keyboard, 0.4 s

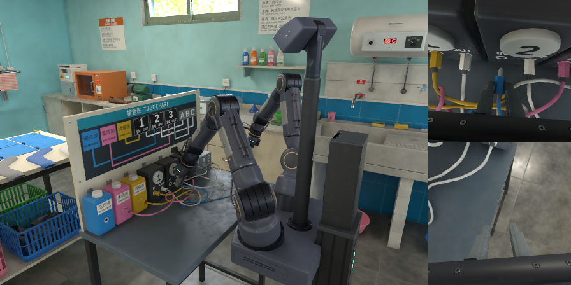R 166 576 1566, -35 93 6, 17 0 99, 30. L -171 618 1298, -37 90 24, 55 0 84, 17. Base. Camera 691, 0 31 95, 100 1 0

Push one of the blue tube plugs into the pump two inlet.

L> a2 f8 q1 x16
